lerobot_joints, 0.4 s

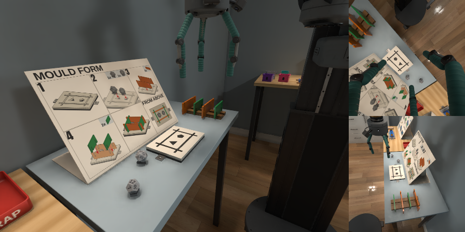R joints 50 3 18 121 -13 48 -67, 346 -358 238, 0 0 -100, -4 100 0, 117. Torso joints 865. Camera 768 -179 307, -77 -51 -39, -54 84 -3
{"j1.pos": 49.6, "j2.pos": 2.6, "j3.pos": 18.1, "j4.pos": 120.5, "j5.pos": -12.7, "j6.pos": 48.3, "j7.pos": -66.9, "grip.pos": 91, "t1.pos": 865.3}

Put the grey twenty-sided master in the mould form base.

{"j1.pos": 49.3, "j2.pos": 0.3, "j3.pos": 36.0, "j4.pos": 102.3, "j5.pos": -13.0, "j6.pos": 48.7, "j7.pos": -72.5, "grip.pos": 47, "t1.pos": 865.3}
